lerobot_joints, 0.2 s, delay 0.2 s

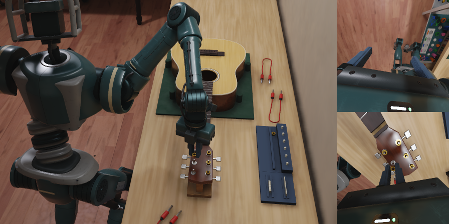R joints 150 32 52 121 -131 -65 -151, -92 -513 140, 0 0 -100, -18 -98 1, 13. L joints -3 133 40 103 -38 106 -142, 308 281 344, 0 0 -100, 0 -100 0, 110. Torso joints 262. Base. Camera -1027 -720 1119, 73 23 -65, 28 -96 -2
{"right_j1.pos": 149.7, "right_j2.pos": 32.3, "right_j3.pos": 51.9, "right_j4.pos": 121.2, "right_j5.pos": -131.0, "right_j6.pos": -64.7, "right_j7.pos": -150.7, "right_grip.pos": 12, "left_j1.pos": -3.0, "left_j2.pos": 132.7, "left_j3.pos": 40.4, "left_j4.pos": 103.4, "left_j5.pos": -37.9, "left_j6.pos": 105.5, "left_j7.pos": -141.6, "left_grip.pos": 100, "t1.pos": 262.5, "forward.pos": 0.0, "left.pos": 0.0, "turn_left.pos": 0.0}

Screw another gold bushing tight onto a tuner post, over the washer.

{"right_j1.pos": 149.8, "right_j2.pos": 32.8, "right_j3.pos": 52.6, "right_j4.pos": 121.6, "right_j5.pos": -130.3, "right_j6.pos": -63.6, "right_j7.pos": -151.0, "right_grip.pos": 0, "left_j1.pos": -3.0, "left_j2.pos": 132.8, "left_j3.pos": 40.4, "left_j4.pos": 103.4, "left_j5.pos": -37.9, "left_j6.pos": 105.5, "left_j7.pos": -141.6, "left_grip.pos": 100, "t1.pos": 262.5, "forward.pos": 0.0, "left.pos": -0.2, "turn_left.pos": 0.0}
